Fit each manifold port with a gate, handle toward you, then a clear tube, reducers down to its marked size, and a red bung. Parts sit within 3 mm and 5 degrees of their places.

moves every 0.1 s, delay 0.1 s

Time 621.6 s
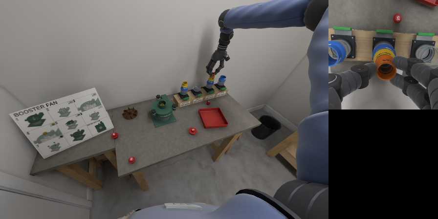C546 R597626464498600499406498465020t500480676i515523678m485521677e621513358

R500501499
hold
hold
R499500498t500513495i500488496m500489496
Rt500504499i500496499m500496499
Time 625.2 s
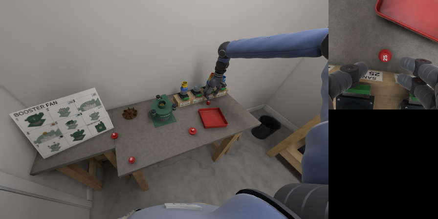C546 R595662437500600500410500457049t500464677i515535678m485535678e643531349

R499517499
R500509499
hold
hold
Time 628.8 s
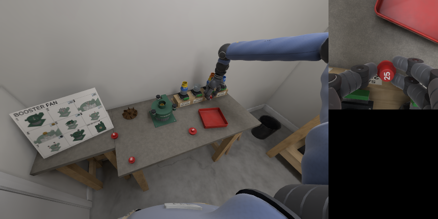C546 R595660437500600501409500457021t500480676i515523678m485523678e644534348

R499439504499503499500e495473498
R500439507499503499500e491474501
R499442510499502500500
R500447514499502500500
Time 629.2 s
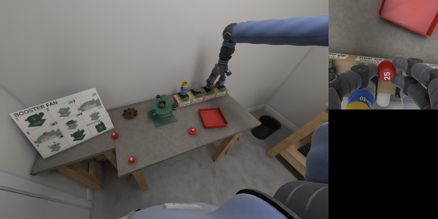C546 R596635440500600501408500461021t500480676i515523678m485523678e645523345

R501454518499502499500e476471509
R500464524499502499500e470473513
R500472529500502499500e468484518
R501483530e469496520
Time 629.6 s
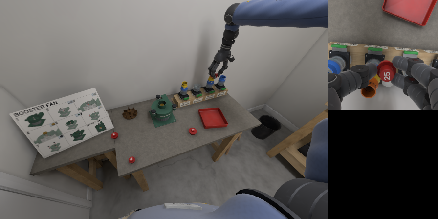C546 R596618449500600500407499463021t500480676i515523678m485523678e637511348

R502490529
R502495526500501500500
R501499521
R500505514
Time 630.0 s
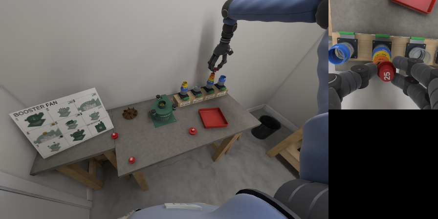C546 R597614461499600499406499465021t500480676i515523678m485523678e625510355

R500508507
R499505502
hold
hold
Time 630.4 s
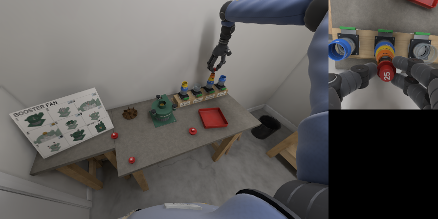C546 R598618464500600499406499465021t500480676i515523678m485523678e621513358

hold
R499499498501500500500
R500501497501500501500
R501503497500500502500t500512496m500489496
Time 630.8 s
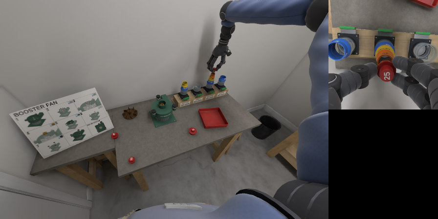C546 R598618464499600500406499465021t500480676i515523678m485523678e623513357

R500503497500500502500
R499503498
R499503498
R499503498
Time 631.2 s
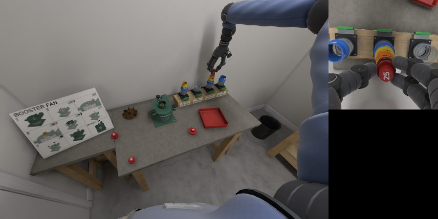C546 R598620464497600500406498465021t500479676i515523677m485522677e624514357

R499503498
R499503498
R499504498
R499504498
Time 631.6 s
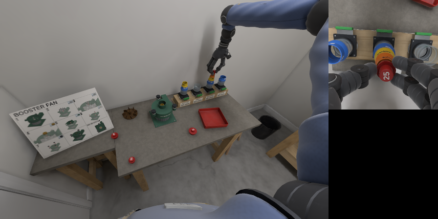C546 R598622464497600500406498465021t500479676i515523677m485522677e624515357

R499504498
R499503499
R499502499
R499502498
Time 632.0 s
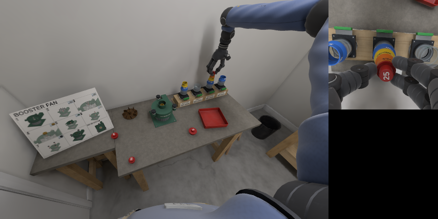C546 R598624464497600500406498465021t500480676i515523677m485522677e625516358

hold
hold
R499501499t500509497i500492498m500493498
R499500499t500503499i500497499m500497499
R499499498t500499500i500501500m500501500
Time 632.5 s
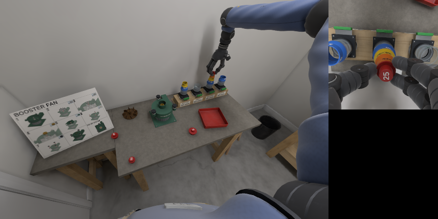C546 R598624464497600500406497465021t500479676i515523677m485522677e625517358

R499498498t500498500i500502500m500502500
Rt500497500i500503500m500503500
Rt500496500i500504500m500504500
Rt500489500i500510500m500510500
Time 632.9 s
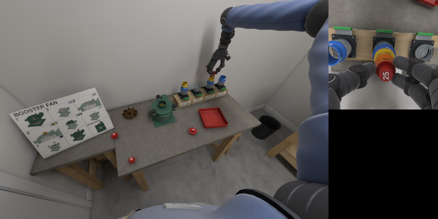C546 R598624464497600500406497465026t500477677i515525677m485524677e624517358

Ri500508501m500508501
Ri500504501m500505501
hold
R499494499t500492500i500507500m500507500
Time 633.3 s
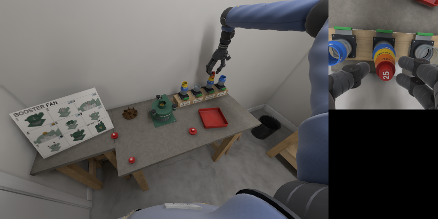C546 R598624463497600500406498465044t500466677i515533678m485533678e625517357

R499487499t500485500i500515500m500515500
R498479497
R497474494e496489498
R494478487e502489495
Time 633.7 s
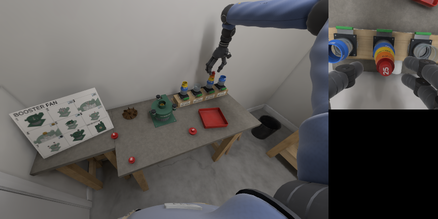C546 R597619463497600500406497465071t500453677i515546678m485546678e625513356

R489488477e511494491
R484499466e521500486
R479508457e526505484
R476513451e527508484
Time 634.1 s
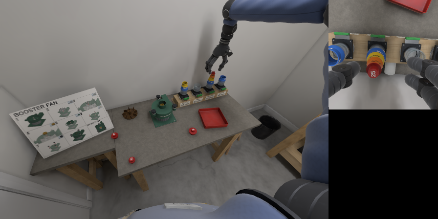C546 R594615455498600501406498465074t500451677i515548678m485548678e631510351

R474517447e526510484
R473520446e523511486
R473522445499500500500e520513488
R473522446e517513490
